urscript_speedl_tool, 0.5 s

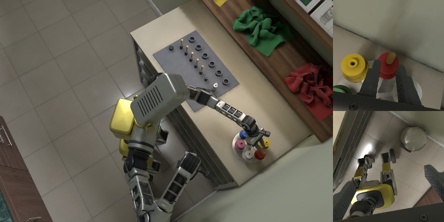R 98 1193 137, 0 100 0, -23 0 -97, 110. L 556 1501 300, 52 71 -48, -69 1 -72, 25. Base. Camera 1666, 1 95 32, 100 -1 0

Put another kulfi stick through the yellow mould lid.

speedl(in_tool([0.000, 0.000, 0.000, 0.00, 0.00, 0.00]), a=5) # right
rq_move(0) # right
speedl(in_tool([-0.140, -0.059, -0.186, 0.06, -0.33, -0.07]), a=5) # left
rq_move(197) # left
set_base([0.000, 0.000, 0.000])
